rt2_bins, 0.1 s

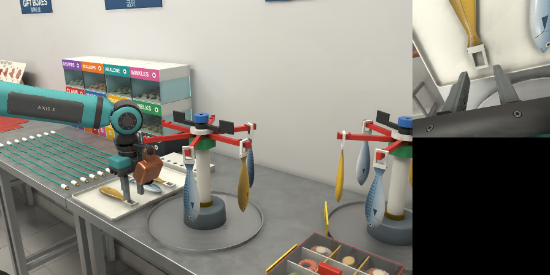R 485 -86 49, 0 0 -100, 94 35 0, 37. Base. Camera 239 -1063 528, 42 85 -31, 89 -45 -3

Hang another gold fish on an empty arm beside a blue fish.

0 128 128 128 128 128 128 170 128 128 128
